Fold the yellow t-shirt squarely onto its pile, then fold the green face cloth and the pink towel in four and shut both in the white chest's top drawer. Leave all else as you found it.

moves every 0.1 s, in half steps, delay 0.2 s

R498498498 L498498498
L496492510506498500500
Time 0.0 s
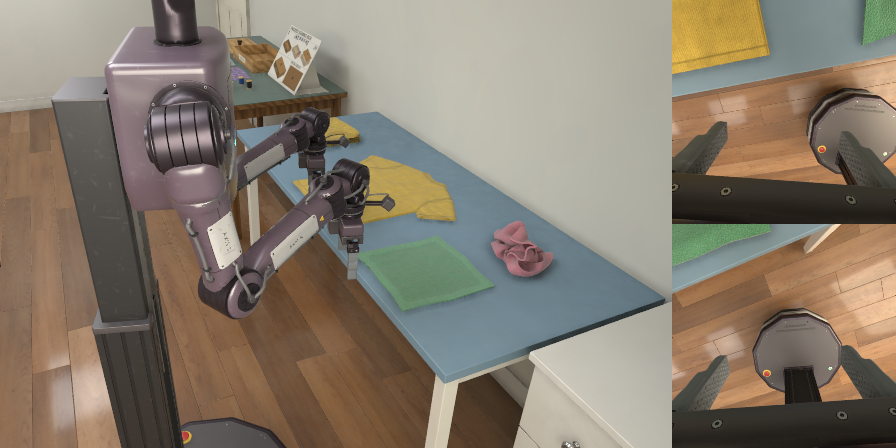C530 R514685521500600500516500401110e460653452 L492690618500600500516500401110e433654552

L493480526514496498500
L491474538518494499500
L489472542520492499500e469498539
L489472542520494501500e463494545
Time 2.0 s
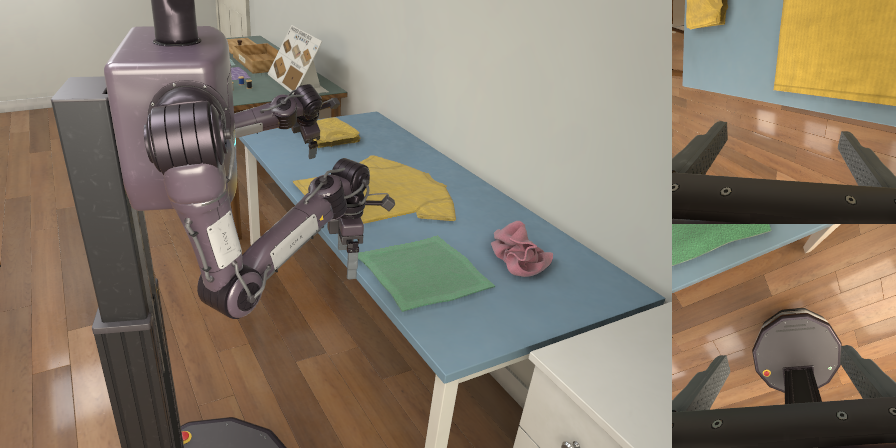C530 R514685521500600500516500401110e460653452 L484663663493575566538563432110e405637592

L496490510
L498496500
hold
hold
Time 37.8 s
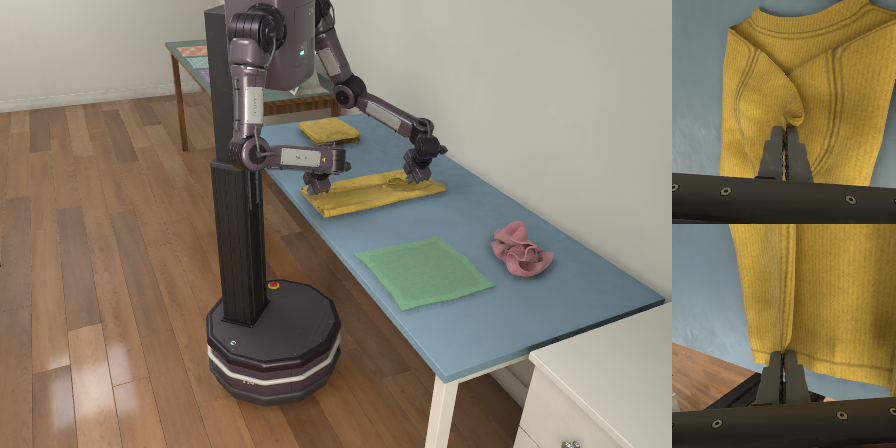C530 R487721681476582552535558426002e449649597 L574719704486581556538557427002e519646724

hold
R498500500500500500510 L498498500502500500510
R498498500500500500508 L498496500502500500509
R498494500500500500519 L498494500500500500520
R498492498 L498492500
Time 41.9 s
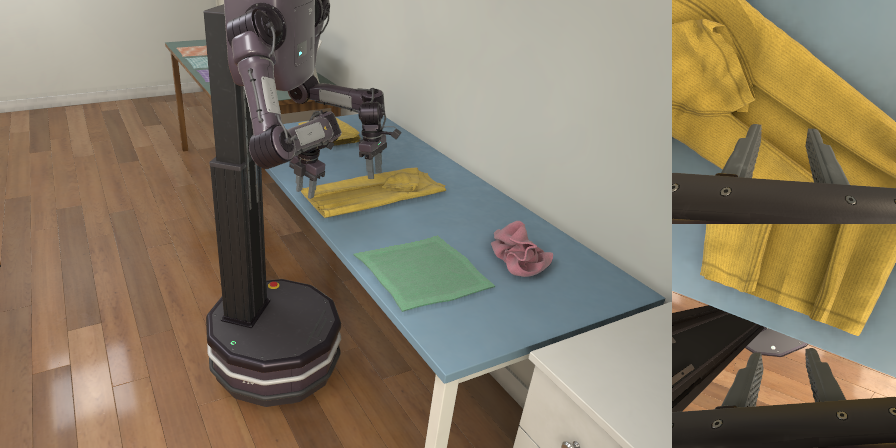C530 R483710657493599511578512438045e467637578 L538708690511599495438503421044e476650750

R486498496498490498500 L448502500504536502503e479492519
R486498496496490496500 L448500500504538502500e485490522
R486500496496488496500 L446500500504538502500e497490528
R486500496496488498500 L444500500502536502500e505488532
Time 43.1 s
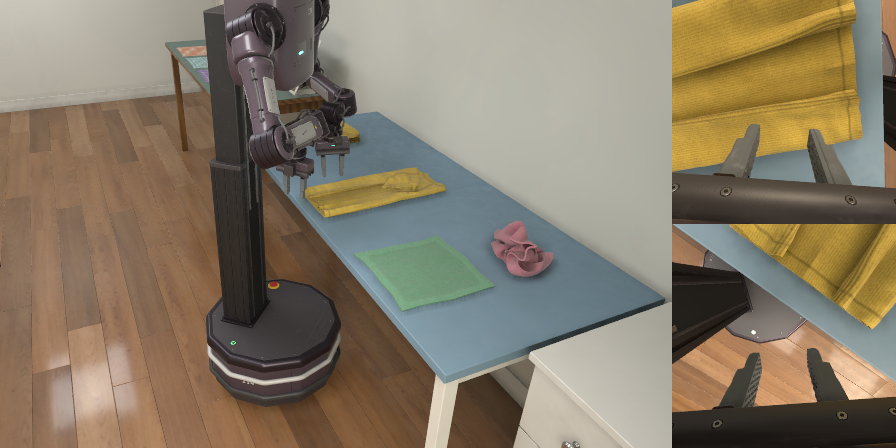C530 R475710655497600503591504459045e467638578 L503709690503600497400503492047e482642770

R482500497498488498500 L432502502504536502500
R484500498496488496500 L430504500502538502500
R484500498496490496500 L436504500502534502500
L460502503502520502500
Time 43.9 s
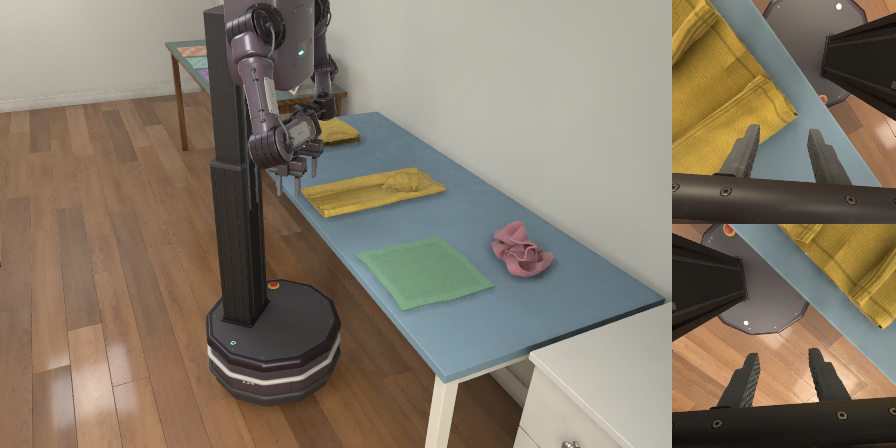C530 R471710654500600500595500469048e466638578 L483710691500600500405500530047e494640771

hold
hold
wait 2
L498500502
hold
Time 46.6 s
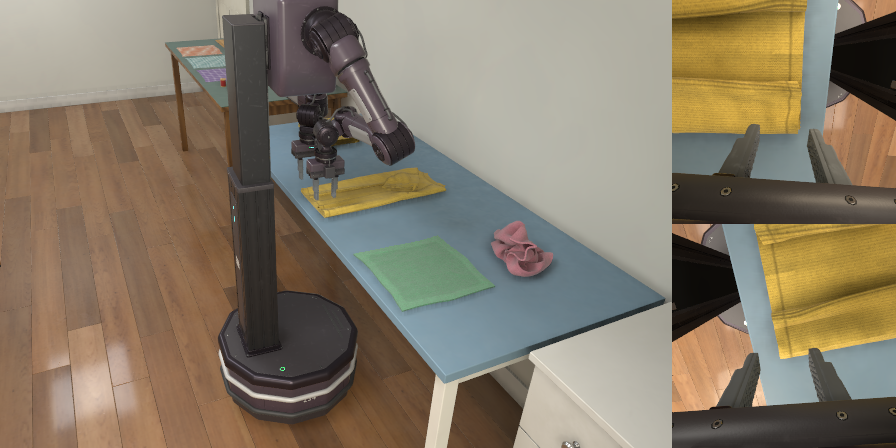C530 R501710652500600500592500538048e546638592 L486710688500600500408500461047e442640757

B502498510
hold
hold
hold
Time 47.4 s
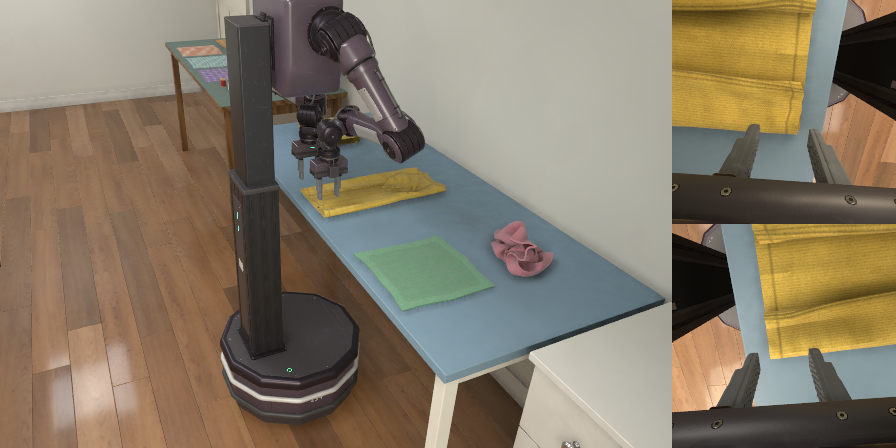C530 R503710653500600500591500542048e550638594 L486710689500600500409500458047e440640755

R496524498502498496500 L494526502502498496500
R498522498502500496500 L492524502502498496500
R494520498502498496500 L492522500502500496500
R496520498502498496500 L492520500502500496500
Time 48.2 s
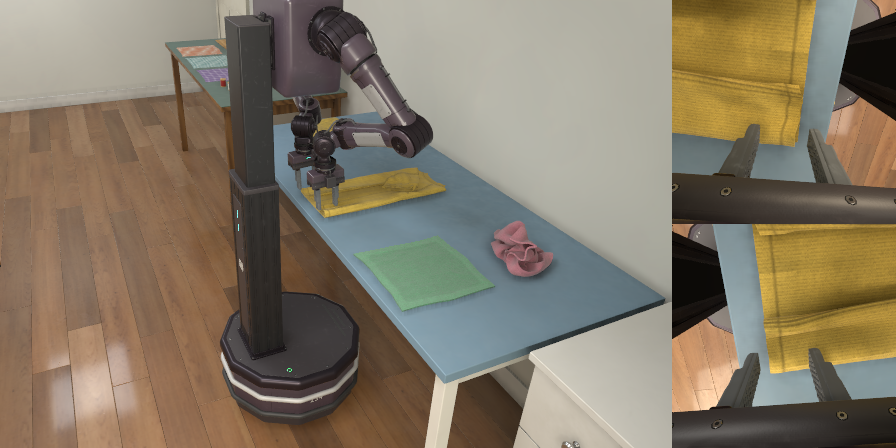C530 R502720653506600502590493544048e556635597 L484720688506600503410507456047e462636767

R500516500 L500516498
R500516500 L498516498
R498514498 L498514500
R498512498 L498512500
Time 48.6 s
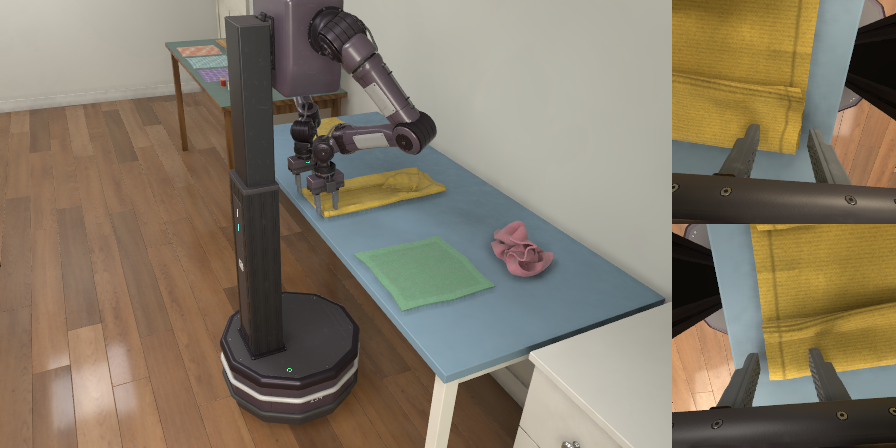C530 R502724652506600503590493544048e558634600 L485724688506600503410507456047e465636767

R498508500 L498508498
R498506500 L498506498
hold
R498500498500500500494 L498500500500500500495
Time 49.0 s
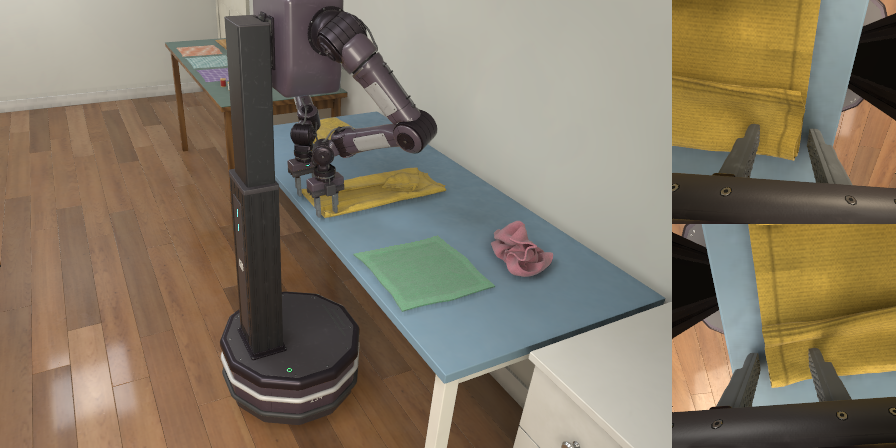C530 R502726653506600503590493544048e559634601 L484726688506600503410507456047e467636766

R500500498 L500500500
R502502500500500500488 L502502500500500500489
R504502502 L502502502
R504502502500500500482 L502502502500500500491
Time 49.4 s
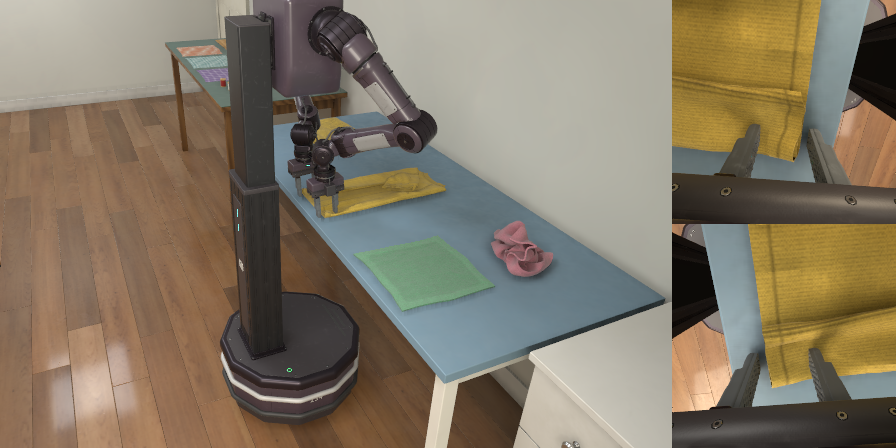C530 R502726653506600503590493544047e559634601 L485726689506600503410507456036e467636767

R506502502 L504502502
R508502502500500500476 L504502502500500500495
R506502502 L506502504
R504502500500500500490 L506502504500500500493
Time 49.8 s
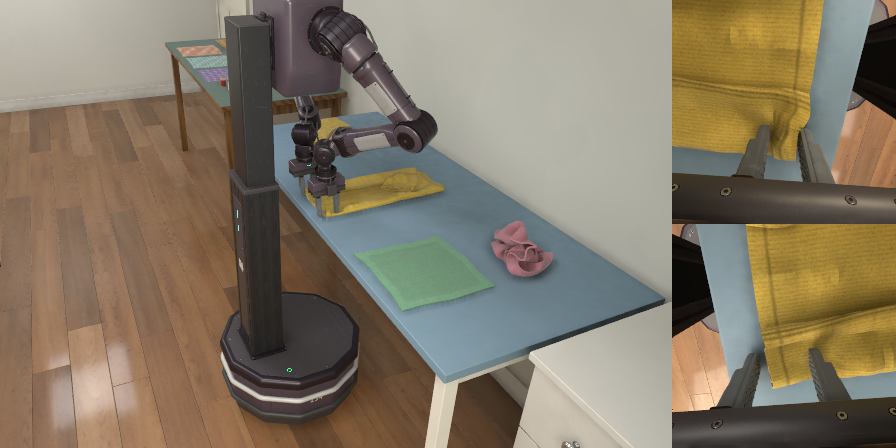C530 R504726653507600503590493544030e559633601 L486726689507600503410507456023e467636767

R502502500500500500492 L504502502
R504502500500500500490 L502502502500500502494
R506502500498500502490 L504502504
R506502502 L504504504500500500497
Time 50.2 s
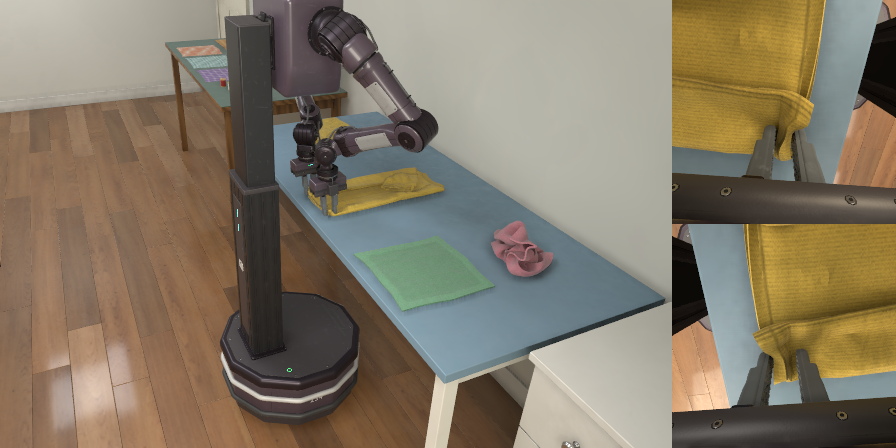C530 R505726654506600503590493544023e559633601 L487726690506600503410507456010e466636767

R506502500500500500491 L506504504
R506504500500500500493 L506504504
R506504500 L506504504
R506504500
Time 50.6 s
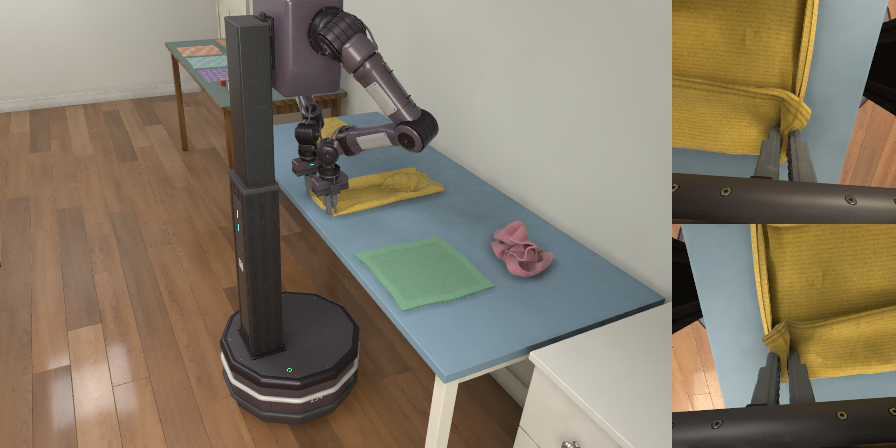C530 R506726654506600503590493544007e559633600 L488726690506600503410507456007e466636767

R506504500 L504504502
hold
hold
L502504502
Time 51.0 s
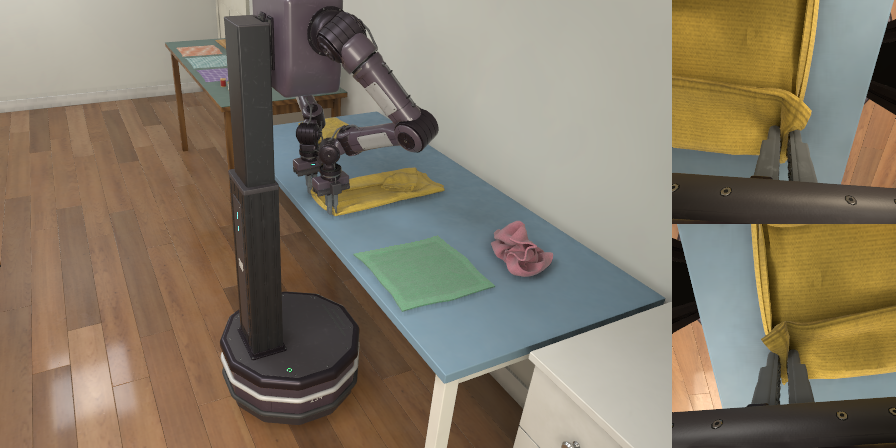C530 R506726655506600503590494544007e559633600 L489726690506600503410507456007e465636767

R502504498500500498500
hold
hold
Le514498500
Le536496501
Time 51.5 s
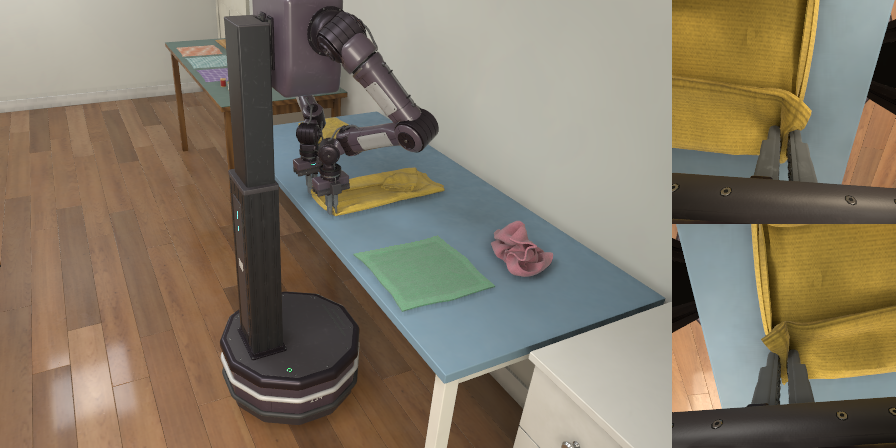C530 R506726655506600503590493544007e559633600 L489726690506600503410507456007e465636767

Le558494500
Le568490496
Le574486492
Le578484488
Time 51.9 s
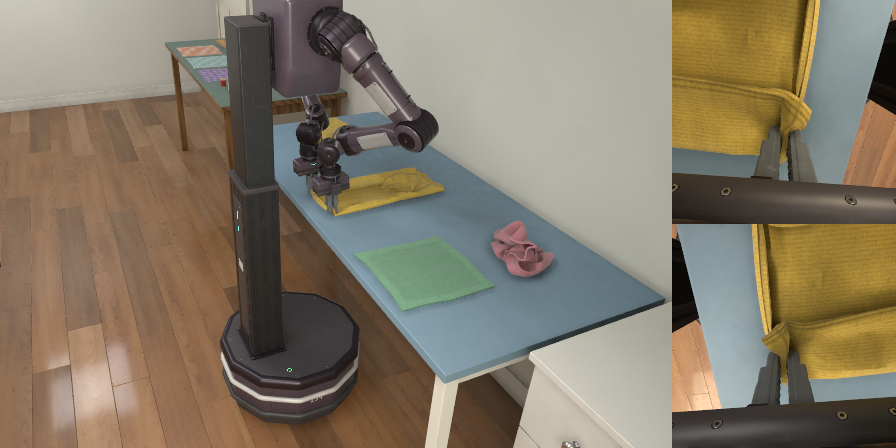C530 R506726655506600503590493544007e559633600 L489726690506600503410507456007e476634767

Le581480482
Le583476476
L500502502e583474472
R502498498 L500496502e555480480
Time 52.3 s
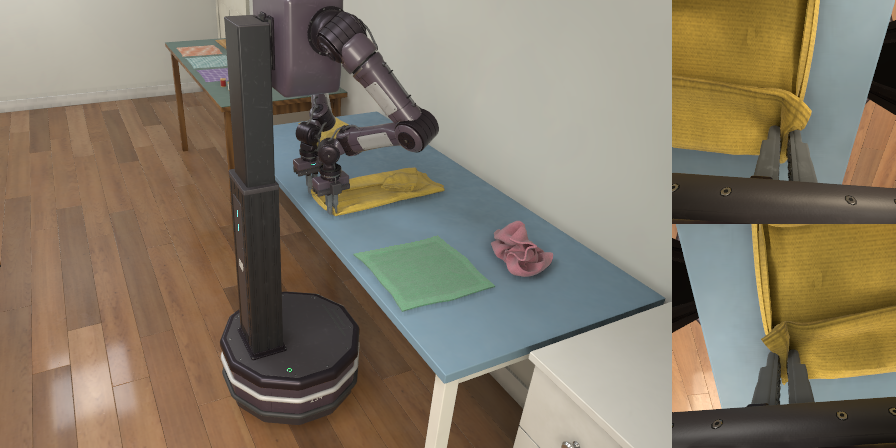C530 R506726655506600503590493544007e559633600 L489726690506600503410507456007e493630763

R502490498 L500490502e520490495
R500484500498500502500 L498484502500500502500
R500482502 L500482502
R500480502 L502480502500500502500
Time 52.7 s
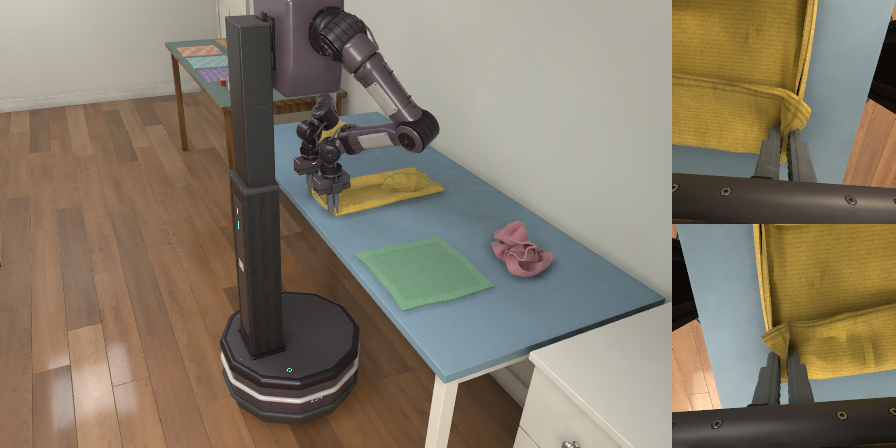C530 R507723655505600502590494544007e559633599 L490723691506600503410506456007e500627761

R504478502 L504478502
R506476502500500502500 L504476502500500502500
R508474502 L508474502498500502500
R510470504498500502500 L510470504
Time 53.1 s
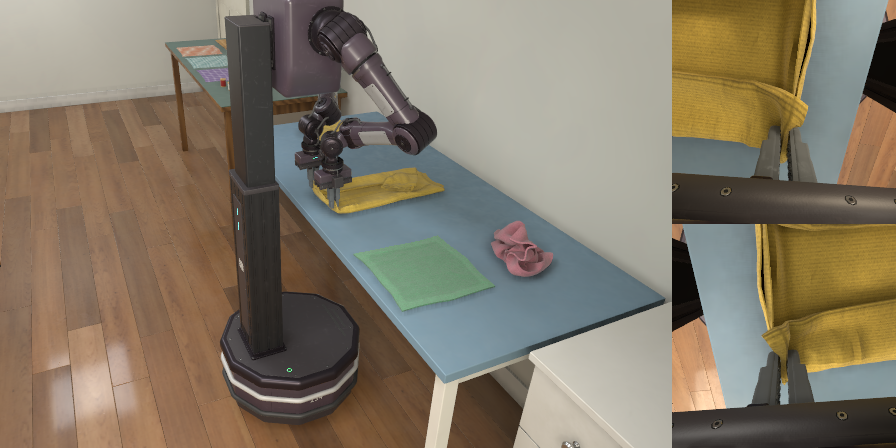C530 R508719655504600502590495544007e557633596 L490719691504600502410505456007e499627763

R512468506498500502500e494508506 L512468506500500502500
R512466508498500502500e500504512 L514466508e512486506
R516466510498500502500e509498522 L516466510500500502500e522474507
R518464513e529486535 L520464509e526472507
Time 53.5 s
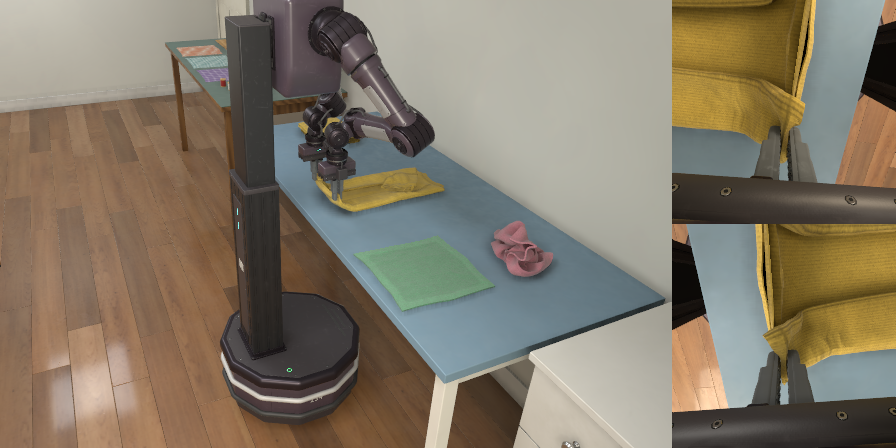C530 R511712657503600502590497544007e556635597 L493712693503600501410503456007e500624765

R524462513500500502500e552466552 L522462511500500502500e518472511
R526460513498500502500e564448556 L524460513498500504500e522464513
R528460513498500502500e558442552 L528458513e530450511
R530458515498500502500e551440542 L532458515500500502500e538438509
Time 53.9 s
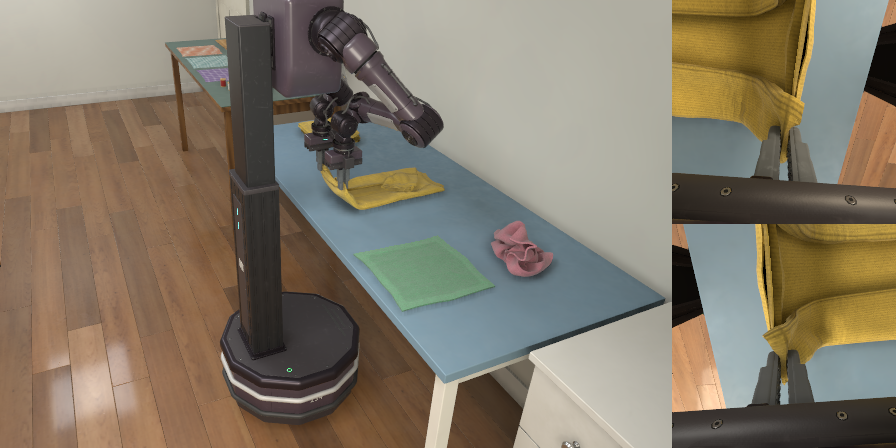C530 R516703660501600501590499544006e566628606 L499703695501600500410501456007e505617767

R534458517e545436535 L532460517e532436509
R536460517e541432529 L534460517e528432511
R537460519e537428525 L537460519e520432513
R539460521e533424521 L541460521e505444518
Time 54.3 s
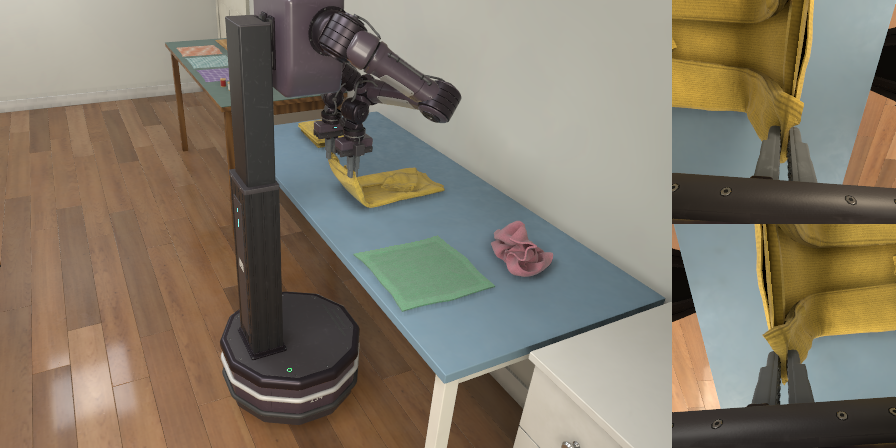C530 R525693664500600500590500544006e576613614 L507693700500600500410500456007e512603769

R541462523e530422517 L543462521e499448518
R545464523e524420513 L545464523e502438514
R547466525e518422511 L549466523e498446514
R549468525e512440502 L549468523e490458516
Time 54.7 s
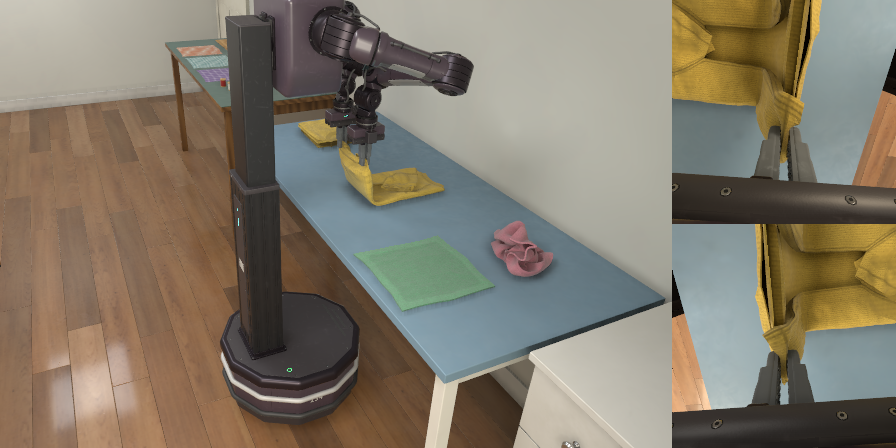C530 R534686668500600500590500544007e583596619 L516686704500600500410500456007e513590772

R551472526e506462490 L549472525
R551478528 L551478528
R551482528 L553482526
R551492526 L551492528
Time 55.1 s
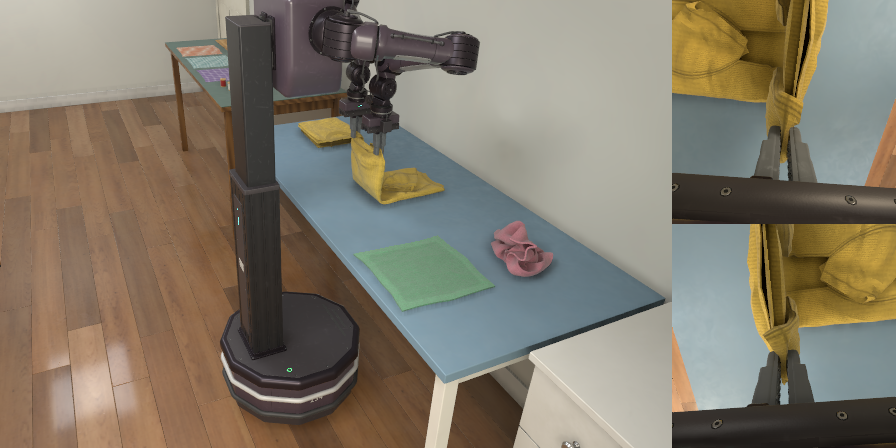C530 R547679675500600500590500544007e584586618 L530679711500600500410500456007e511582775

R553500526 L551500528
R553508526500500500500 L551508526500500500500
R551514526498500502500 L551514526498500502500
R549518525498500504500 L549518523498500504500
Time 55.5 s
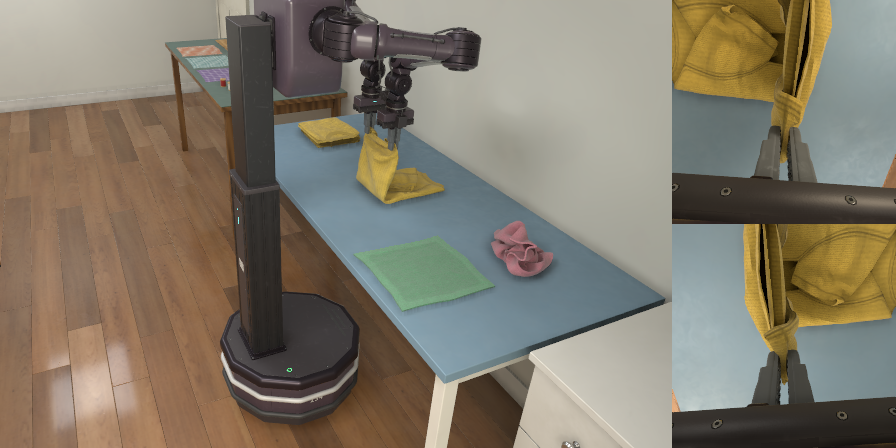C530 R558680681500600500590500544007e585585618 L540680716500600500410500456007e510581776

R547520525e499500518 L549520523
R545524523500500502500 L547524523500500502500e516506484
R545526521498500504500 L543526523498500504500e516508484
R543528521498500504500 L543528521498500504500e514522484
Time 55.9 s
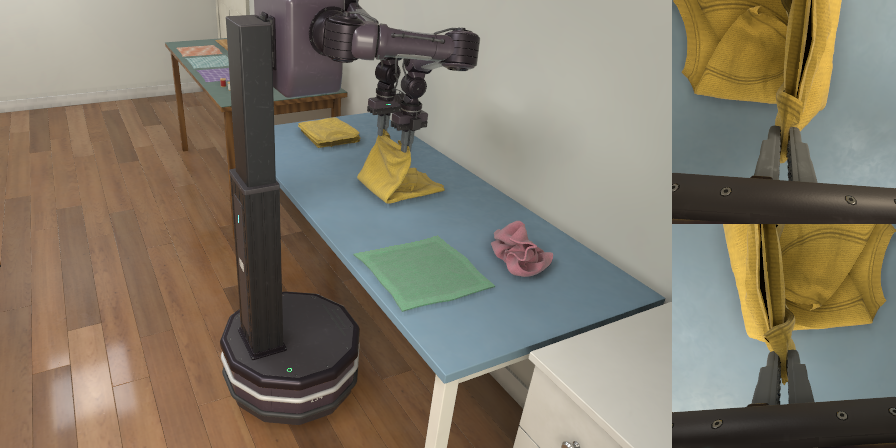C530 R570685687496600498590504544006e584585622 L553685723496600498410496456007e512583774

R539532519498500504500 L539530521e517524482
R537532519 L537532519498500502500e517520480
R534532517500500502500 L535532519498500502500
R532532517500500502500 L532532515498500502500
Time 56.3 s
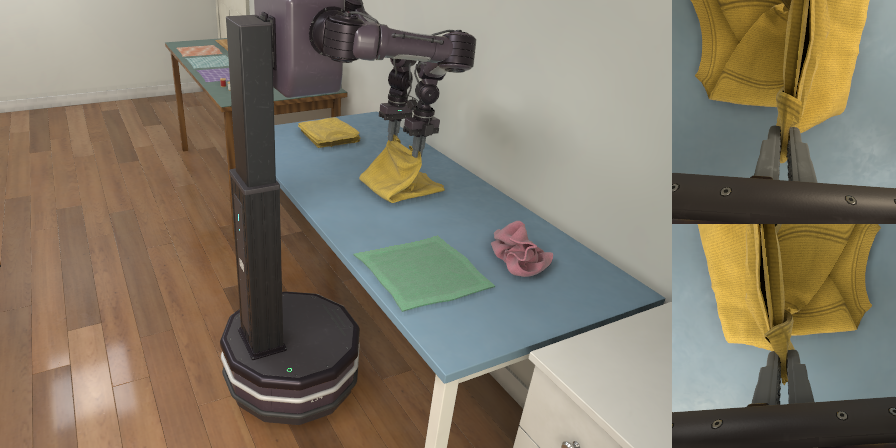C530 R578692691494600497590507544006e583589628 L561692727494600497410493456007e515587771

R528534513498500504500 L528534515500500504500
R526532513 L526534513500500504500
R524534513498500502500 L524532511498500502500
R522532511498500502500 L520532511498500502500
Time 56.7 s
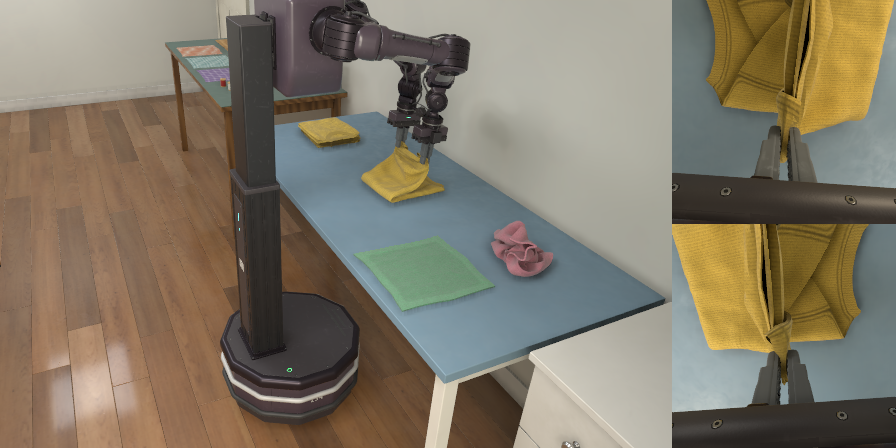C530 R585699695491599496589510544006e581593634 L568699730491599496411490456007e520591765

R518530509500500502500 L518532511
R514530506500500502500 L516530508500500502500
R512530504498500502500 L512528504498500502500
R510526504498500502500 L510526502498500502500
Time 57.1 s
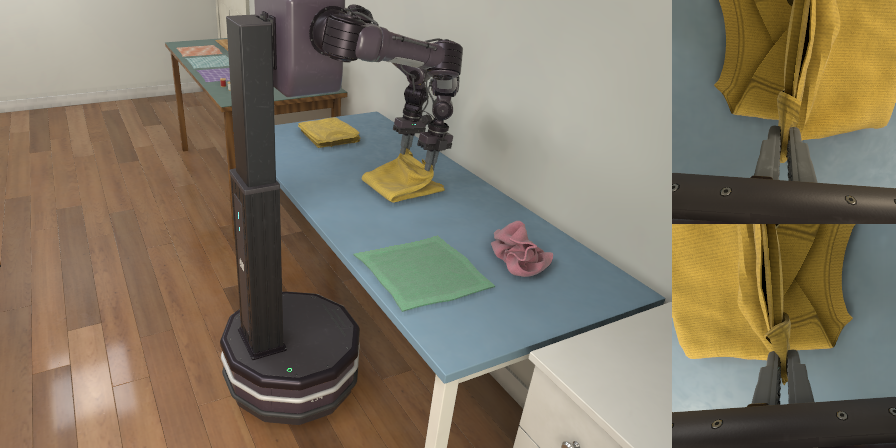C530 R590707697489599494589513544006e578598641 L573707733489599495411487457007e523596759

R508524504500500502500 L508524504500500502500
R506522502500500502500 L506522504500500502500
R504520500498502502500 L504520502500500502500
R502518500498500502500 L502518500500500502500
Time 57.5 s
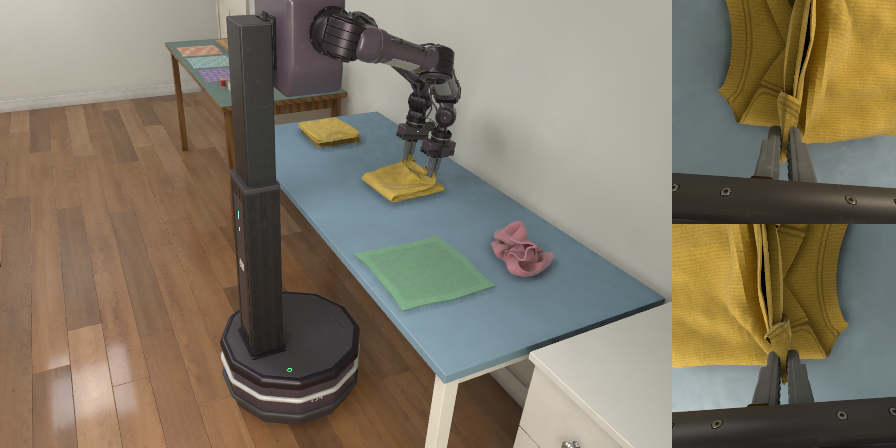C530 R593714699486599493589515543006e574602647 L575714734486599493411485457007e525601753

R500516500500500502500 L500516500500500502500
R498512498 L498512500498500502500
R498508498500500500500 L498508500
L498504498
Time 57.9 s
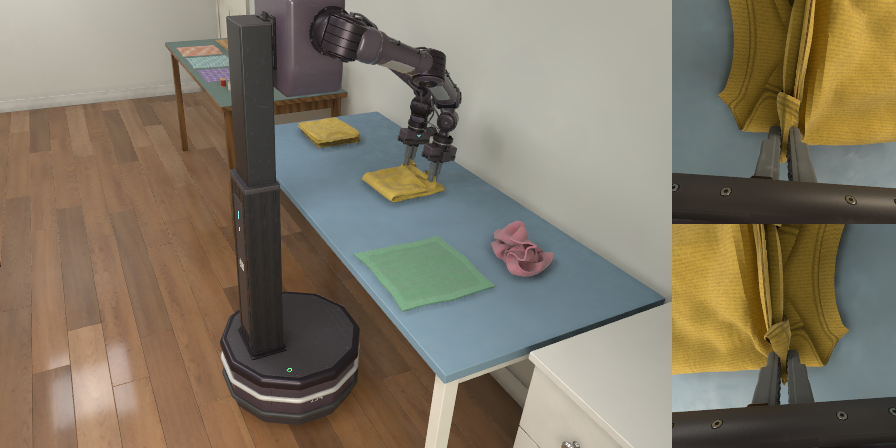C530 R593717699485599493589517543006e570606651 L576717734485599493411483457007e526604748

L496500500
hold
hold
hold
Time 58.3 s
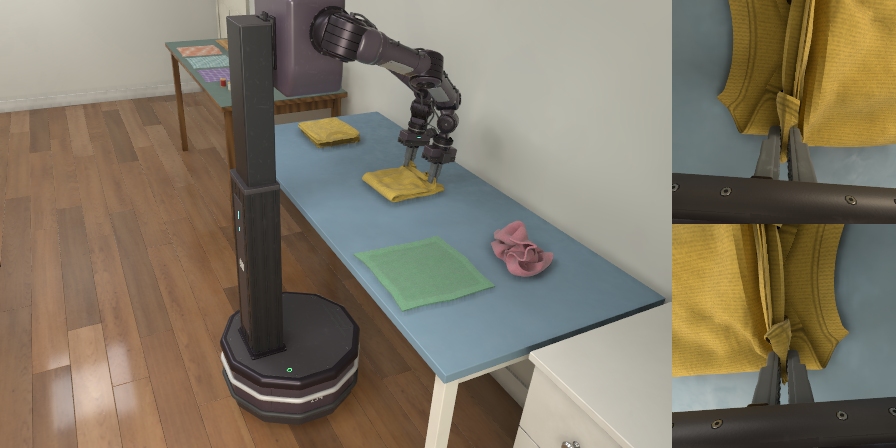C530 R593718699485599493589517543006e569606652 L576718734485599492411483457007e526605748

hold
R496498496500500502500
R494498494 L494496500
hold
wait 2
